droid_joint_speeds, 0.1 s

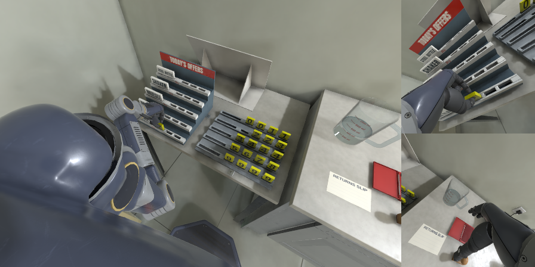R joints 60 69 -48 98 56 -97 17, 516 -338 1119, 0 0 -100, 100 0 0, 96, tips 15 -12 123, 21 106 124, 4 106 125, -13 107 122, -28 104 102. L joints 20 12 35 102 23 -86 -48, 392 443 870, 4 0 -100, -99 -10 -4, 5, tips 14 -32 124, 16 -60 125, 7 -45 63, -10 -43 56, -22 -42 51. Torso joints 621. Base. Head 32 56. Camera 94 38 1471, 48 30 -83, 53 -85 0

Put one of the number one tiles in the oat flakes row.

[0.00, 0.00, 0.00, 0.00, 0.00, 0.00, 0.00, 0.00, 0.000, 0.000, 0.000, 0.000, 0.000, 0.000, 0.000, 0.000, 0.000, 0.000, 0.000, 0.000, 0.000, 0.000, 0.000, -0.09, 0.17, -0.11, 0.41, -0.16, -0.44, 0.34, 0.89, 0.000, 0.000, 0.000, 0.000, 0.000, 0.000, 0.000, 0.000, -0.010, 0.000, -0.010, -0.010, 0.000, 0.000, -0.010, 0.000, 0.000, 0.000, 0.00, 0.00, 0.00]
